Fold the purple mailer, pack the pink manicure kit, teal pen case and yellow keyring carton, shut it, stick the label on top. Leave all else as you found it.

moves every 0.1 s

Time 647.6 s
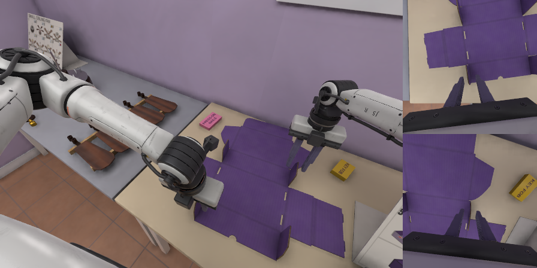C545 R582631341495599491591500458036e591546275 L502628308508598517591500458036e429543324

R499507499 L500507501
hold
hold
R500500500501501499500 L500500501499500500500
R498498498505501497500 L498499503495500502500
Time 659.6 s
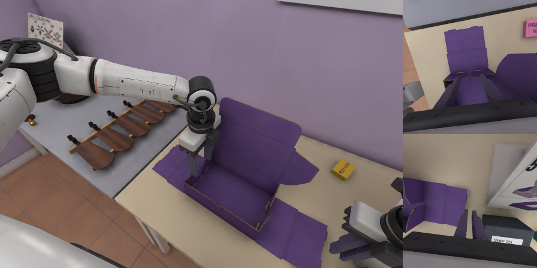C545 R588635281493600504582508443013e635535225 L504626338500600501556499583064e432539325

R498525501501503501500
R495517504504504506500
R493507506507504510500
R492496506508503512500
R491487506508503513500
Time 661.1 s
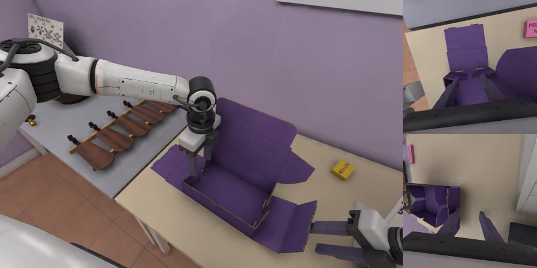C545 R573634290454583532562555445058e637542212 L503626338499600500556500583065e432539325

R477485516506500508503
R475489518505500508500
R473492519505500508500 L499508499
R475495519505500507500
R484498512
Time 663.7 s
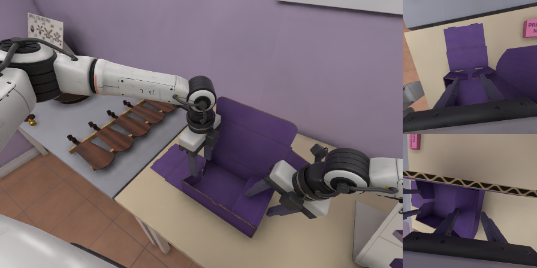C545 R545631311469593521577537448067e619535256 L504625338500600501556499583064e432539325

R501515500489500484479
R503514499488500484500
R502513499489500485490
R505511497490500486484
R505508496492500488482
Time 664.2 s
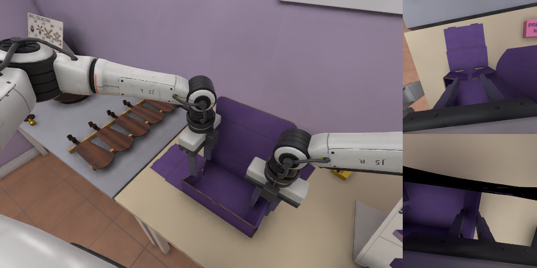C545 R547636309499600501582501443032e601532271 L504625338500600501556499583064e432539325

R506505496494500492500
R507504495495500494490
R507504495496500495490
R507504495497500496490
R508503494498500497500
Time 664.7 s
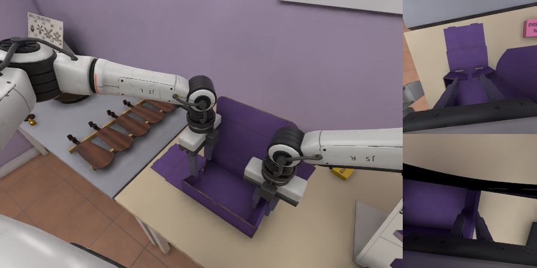C545 R548636309504600498582496444026e598532272 L504625338500600500556499583064e432539325

R509501493498500498490
R507500495499500499490
R505498497500500500490
R504498498500500501490
R503498499500500501491
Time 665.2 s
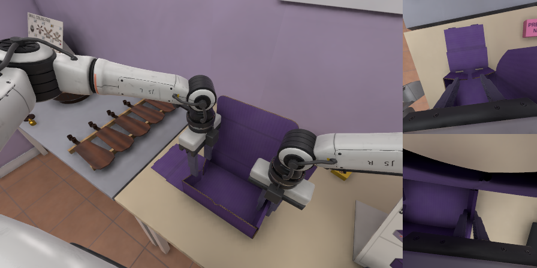C545 R549635307500600500582500443015e602531270 L504625338500600500556499583064e432539325

hold
hold
hold
R502499499500500501493
R501498500501500502500
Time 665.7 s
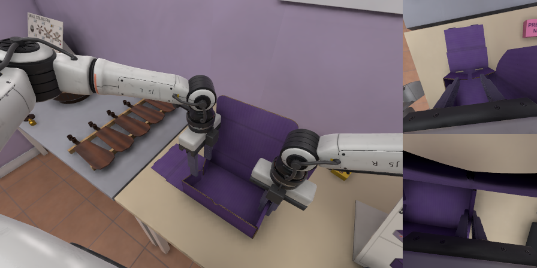C545 R550635307500600500582501443010e603531269 L504625338500600500556499583064e432539325

R500499501501500502500
R500499501
hold
hold
R501503500498500497509
R502508499495500493510
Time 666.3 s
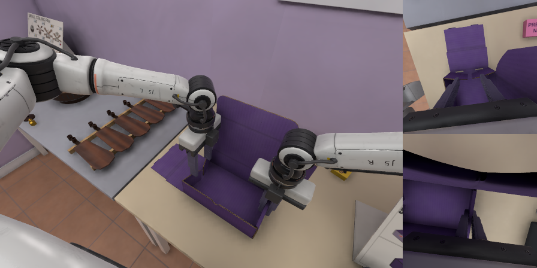C545 R550635307502600499582497443012e602531270 L504625338500600501556499583064e432539325

R502510499494500492500
R501510500495500494500
R502510499497500496500
R501510499499500498503
hold
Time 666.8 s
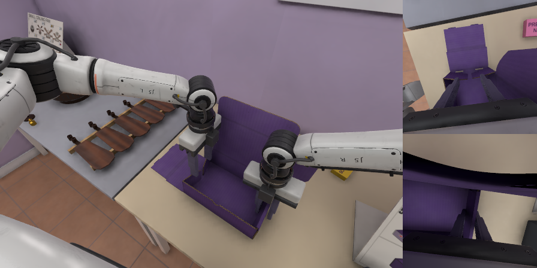C545 R550639307510599494582488444025e596534274 L504625338500600500556499583064e432539325

R501502500500500500500
R500483501502500503500
R498465502504500505500
R497455503504500506500e518471485
R499456502503500506500e517473484
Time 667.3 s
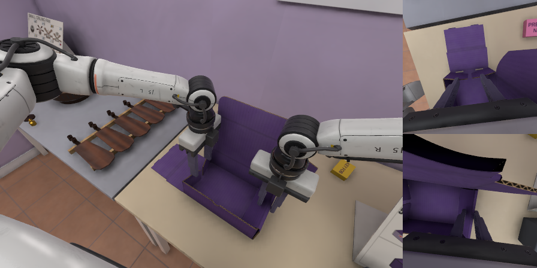C545 R549625307502600499582498443025e602527270 L504626338500600500556499583064e432539325

R500472501
hold
R499500501
R499501501500500500476
R500501501
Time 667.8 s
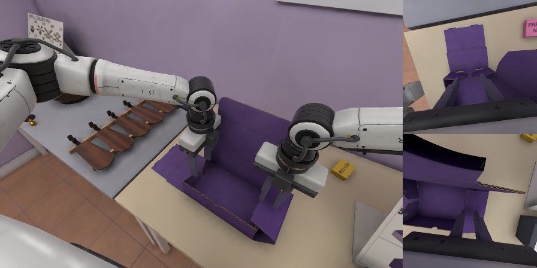C545 R549621307500600500582500443024e604523267 L504626338500600500556499583064e432539325

hold
hold
hold
hold
hold
R499506501
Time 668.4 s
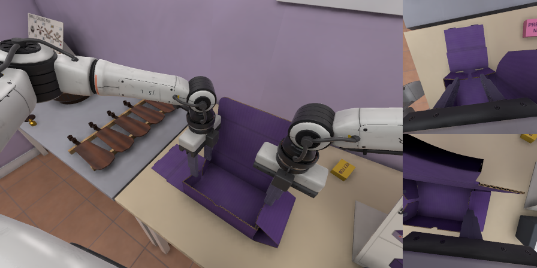C545 R549621308500600500582500443000e604523267 L504626338500600500556499583064e432539325

R498512502
R499514501
R500513501
R500514501
R500517500
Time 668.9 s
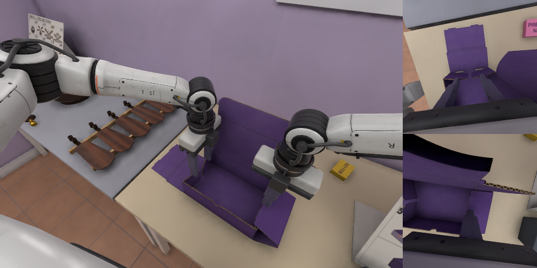C545 R549624308500600501582500443000e604525269 L504626338500600501556499583064e433539325

hold
R501517500
hold
hold
hold
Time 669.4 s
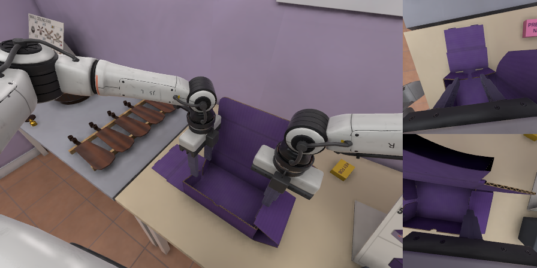C545 R549624309500600501582501443000e604525269 L504626338500600501556499583064e433539325

R501517500
hold
hold
hold
hold
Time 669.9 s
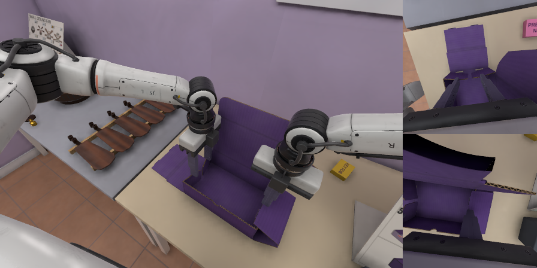C545 R549624309500600501582501443000e604525269 L504626338500600501556499583064e433539325

hold
hold
hold
hold
hold
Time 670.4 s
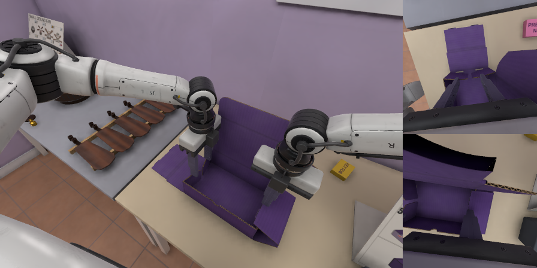C545 R549624309500600501582501443000e604525269 L504626338500600501556499583064e433539325

hold
hold
hold
hold
hold
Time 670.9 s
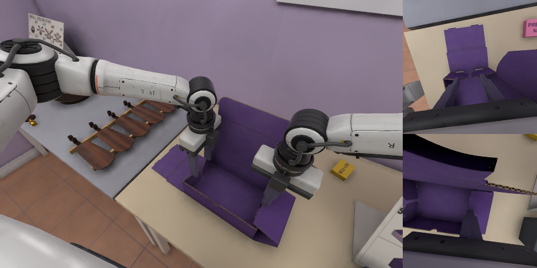C545 R549624309500600501582501443000e604525268 L504626338500600501556499583064e433539325

hold
R502517499
hold
hold
hold
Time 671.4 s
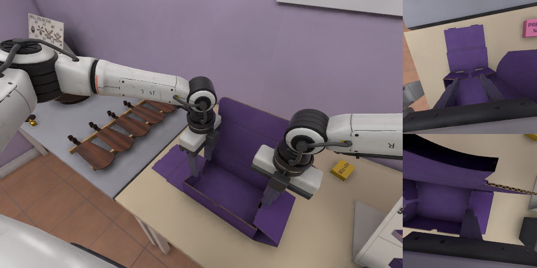C545 R548624309499600501582501443000e604525268 L504626338500600501556499583064e433539325

hold
hold
hold
hold
hold
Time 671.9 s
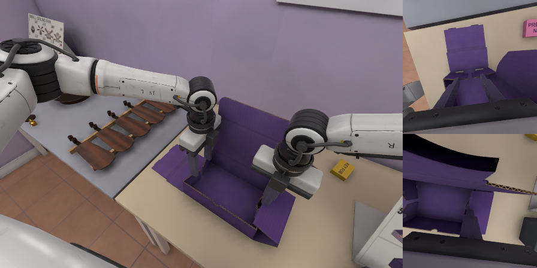C545 R548624309499600501582501443000e604525268 L504626338500600501556499583064e433539325

hold
hold
hold
hold
hold
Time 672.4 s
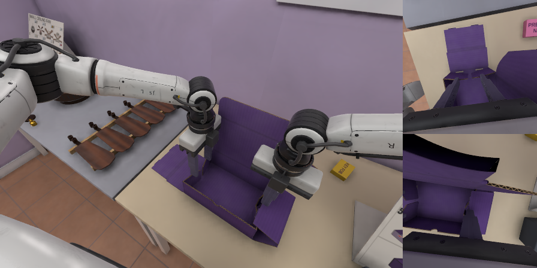C545 R548624309499600501582501443000e604525268 L504626338500600501556499583064e433539325

hold
hold
hold
hold
hold
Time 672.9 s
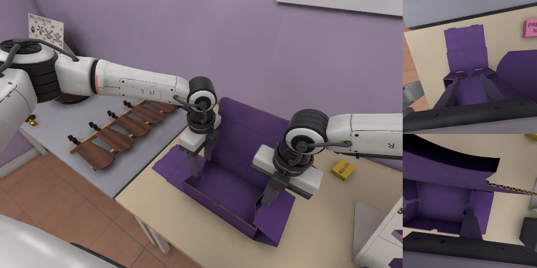C545 R548624309499600501582501443000e604525268 L504626338500600501556499583064e433539325

hold
hold
hold
hold
hold
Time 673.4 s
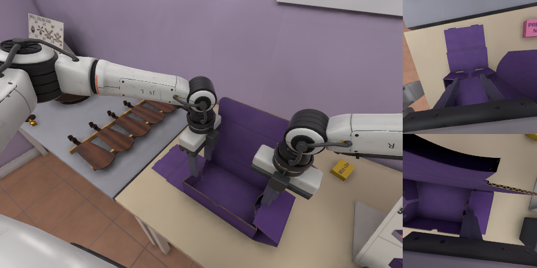C545 R548624309499600501582501443000e604525268 L504626338500600501556499583064e433539325

hold
hold
R503506498
R503495498
R502478499
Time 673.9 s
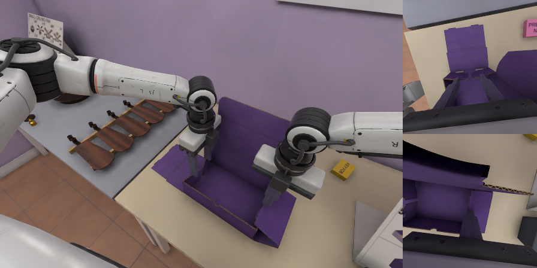C545 R549622307500600500582500443000e604524267 L504625338500600500556500583063e432539325

R503465499501500501522
R516472490505500507500
R530487480509500513540e553497445
R538499474511500517540
R538505473512500518540
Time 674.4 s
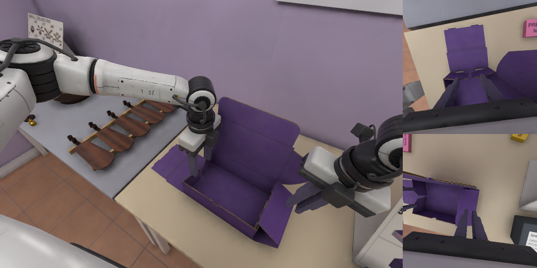C545 R562612299480597515580525445023e624521245 L504626338500600500556499583064e432539325

R536511474512500518540
R534516476511500516536
R521524485507500511500
R507531496503500506500
R500530502501500502500
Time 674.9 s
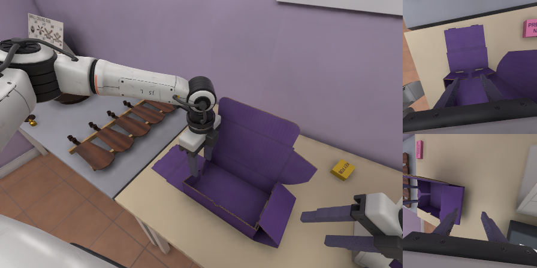C545 R573624291459587528572549451070e637536213 L504626338500600500556500583064e432539325

R498523503501501501515e499505508
R491513507502501503500e499503511
R482506514503500504515e498503517
R475502518503500505500
R472500520504500505495
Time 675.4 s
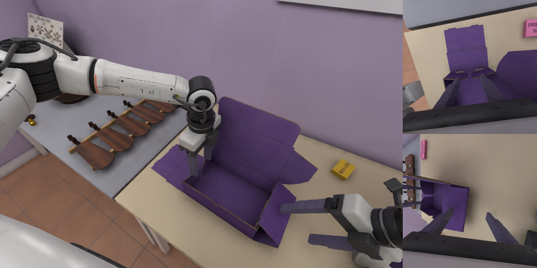C545 R564628297453583532568556453100e636538220 L504625338500600500556499583064e432539325

R470499522504500505500
R468498524503500504470
R466497525
R467495524500500501493e486497537
R476496517499500499500
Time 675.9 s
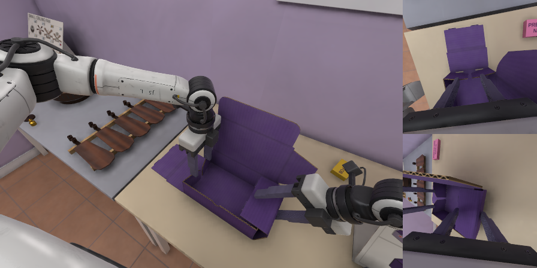C545 R547627309450579534565561455068e630540238 L504626338500600500556499583064e432539325

R487499510497500496500
R495505505494500492500
R498510503492500488492
R499514502491500486500
R499515502490500486495
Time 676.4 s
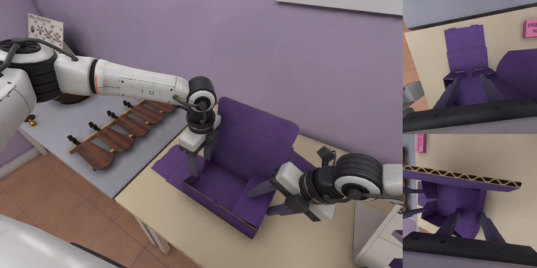C545 R545629310465590524574543449060e621536252 L504626338500600501556499583064e432539325

R499517501490500485500
R500516500489500485490
R502515499489500485500
R502514499490500485490
R505511497490500486483
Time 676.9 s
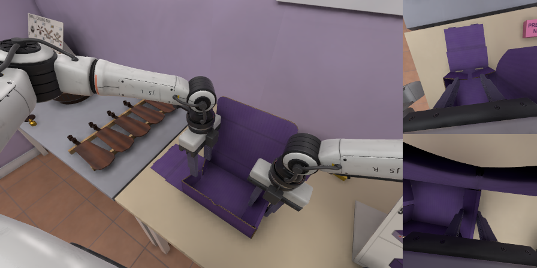C545 R547637309496600503582505443032e605534268 L504626338500600501556499583064e432539325

R505507497491500488482
R506505496494500491500
R506503496496500494490
R506503496497500496490
R504503497498500497490
